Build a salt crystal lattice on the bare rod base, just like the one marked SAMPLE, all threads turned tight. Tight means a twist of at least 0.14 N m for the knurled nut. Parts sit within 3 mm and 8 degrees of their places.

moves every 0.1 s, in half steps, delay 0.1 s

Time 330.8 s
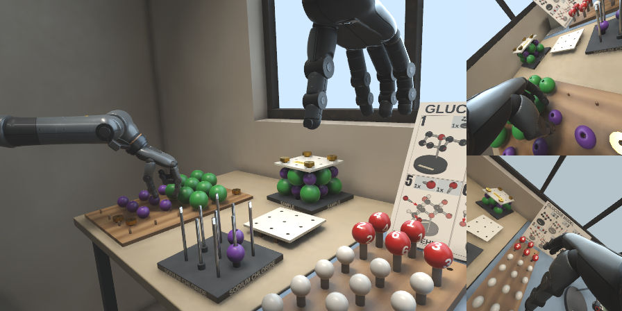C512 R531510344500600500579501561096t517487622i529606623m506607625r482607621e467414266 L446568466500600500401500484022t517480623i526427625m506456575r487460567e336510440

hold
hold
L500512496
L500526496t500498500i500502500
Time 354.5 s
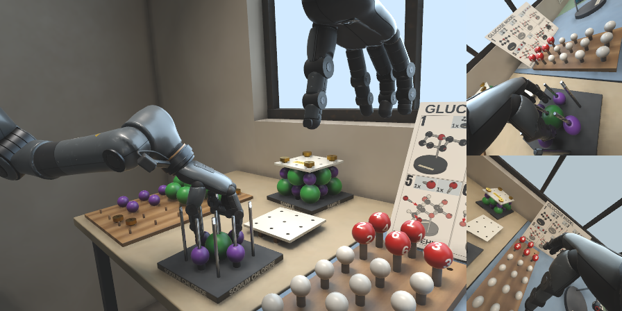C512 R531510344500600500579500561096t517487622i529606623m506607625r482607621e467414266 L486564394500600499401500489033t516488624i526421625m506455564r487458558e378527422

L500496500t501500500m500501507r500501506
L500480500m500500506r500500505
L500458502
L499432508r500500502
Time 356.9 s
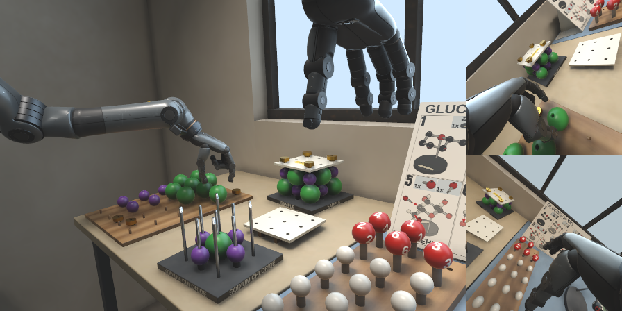C512 R531510344500600500579500561096t517487622i529606623m506607625r482607621e467414266 L482562475500600500401500484036t517490624i527418625m506456575r487460566e373511445

hold
L498520500
L498538498498500498500t500498500i500502500
L498546496t500496500i500504500
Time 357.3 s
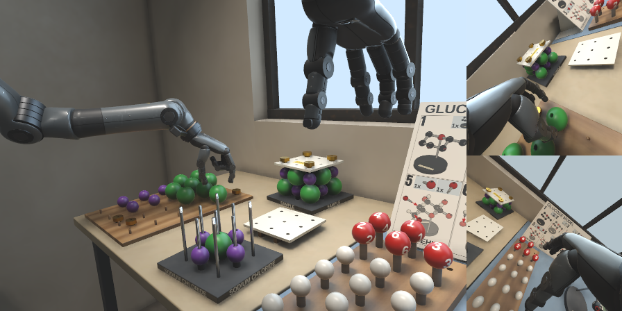C512 R531510344500600500579500561096t517487622i529606623m506607625r482607621e467414266 L482563475500600500401500484036t517490624i527418625m506456575r487460566e373511445

L500540500i500504500
L500526500t500496500i500505500
Lt500497500i500505500
Lt500502500i500506500
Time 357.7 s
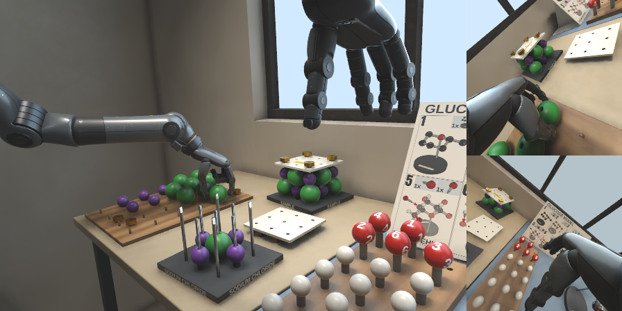C512 R531510344500600500579501561096t517487622i529606623m506607625r482607621e467414266 L481572475500600499401500484030t517486624i526422625m506456575r487460566e374513443

Lt500498499i500504499
Lt500491499i499509498m500500498r500500498
Lt501483498i499513497m500500497r500500497
Lt502483498i499513497m500500497
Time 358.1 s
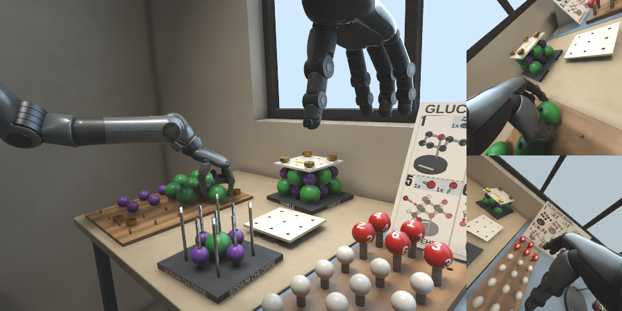C512 R531510344500600500579501561096t517487622i529606623m506607625r482607621e467414266 L481572475500600499401500484029t516487623i526426625m506456574r487460566e374513443

Lt503482498i499515497m500500497r500500497
L498498502m500500497r500500497
Lm500500497
Li499516497m500500497r500500497
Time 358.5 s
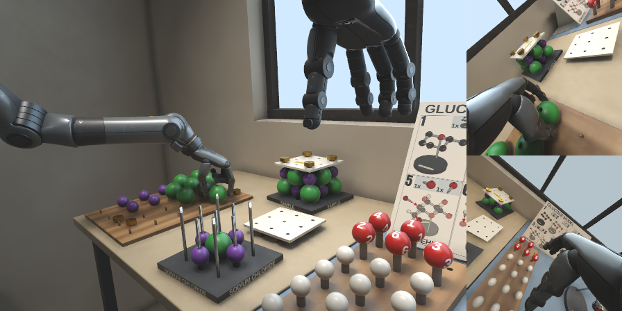C512 R531510344500600500579501561096t517487622i529606623m506607625r482607621e467414266 L481572475500600499401500484027t516485624i526426625m506456570r487460562e374513443

hold
Lm500500497r500499497
hold
L500490500m500500497r500499498
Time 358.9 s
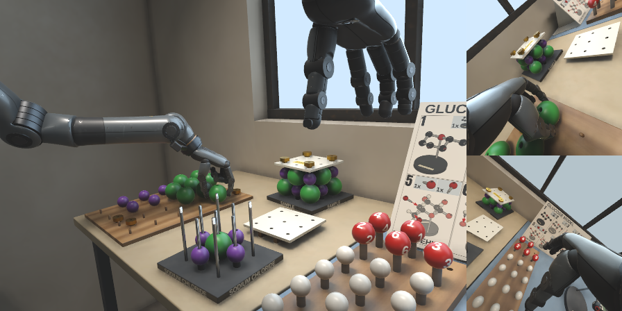C512 R531510344500600500579501561096t517487622i529606623m506607625r482607621e467414266 L481572475501600499401500484027t516485624i526425625m506456567r487459559e374513443

L500474500
L503458486
L509444463m500499499r500499499
L515446438
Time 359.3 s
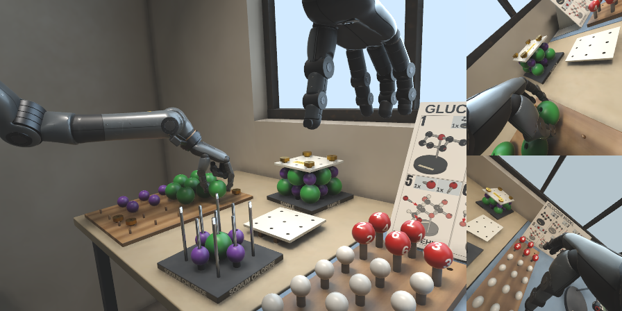C512 R531510344500600500579501561096t517487622i529606623m506607625r482607621e467414266 L482567474501600499401501484027t516485624i526426625m506456564r487458557e373512444

L521458416500502502500
L524470404
L526470403500502500500
L524470404500502500500
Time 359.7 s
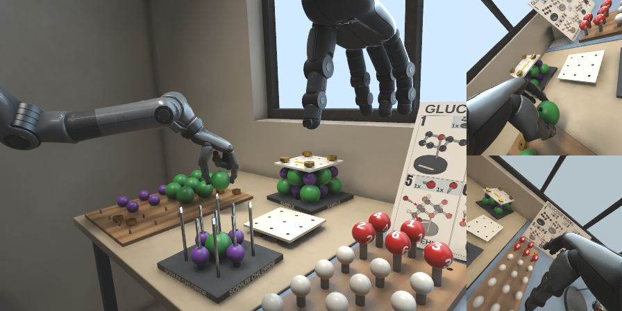C512 R531510344500600500579501561096t517487622i529606623m506607625r482607621e467414266 L486557458500600500401500485028t516485624i526426625m506455563r486457556e373514442

L524468404500502500500
L524470404
L524470404500502500500e533504483
L524470404e536502481
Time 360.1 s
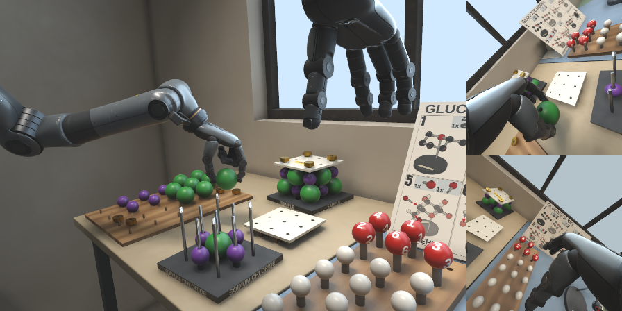C512 R531510344500600499579501561096t517487622i529606623m506607625r482607621e467414266 L491551437501600500401501486028t516485624i526426625m506455563r486457556e378517437

L524470406500502502500
L524470406500504502500t504483497
L524470404
L524470406
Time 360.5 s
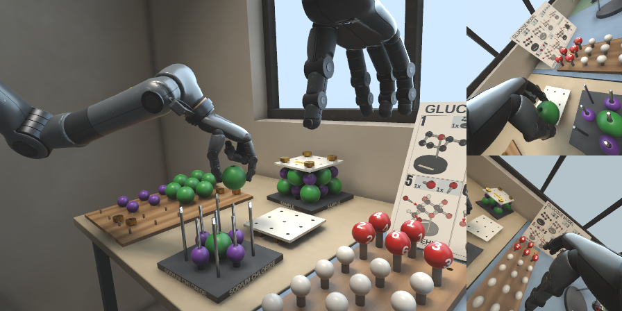C512 R531510344500600500579501561096t517487622i529606623m506607625r482607621e467414266 L496544417500600500401500487028t516485624i526426625m506455563r486457556e387518432

L522472410500502500500
L518484428
L512502453
L504514480
